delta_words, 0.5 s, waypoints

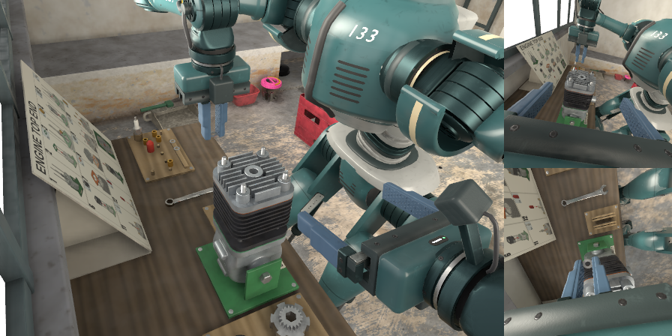R -44 371 555, 0 100 2, 89 -1 45, 15. L 131 293 299, -44 26 86, 89 0 46, 110. Base. Camera 1366, 4 63 78, 100 -6 0

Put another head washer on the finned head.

R right 44 up 38 near 103 tipaway 0 close 4 L right 1 near 1 B499500500
